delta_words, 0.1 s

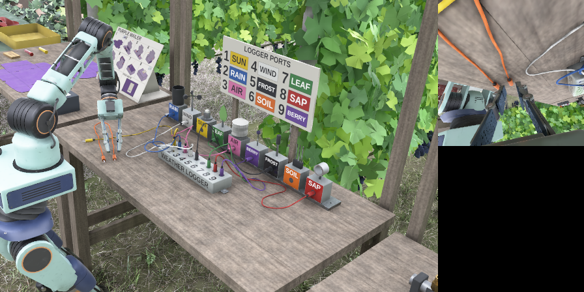R -359 880 1684, 18 70 -69, 97 0 25, 28. Base. Camera 922, 2 45 89, 100 -5 0

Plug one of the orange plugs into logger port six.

R right 2 down 13 near 5 B500500500
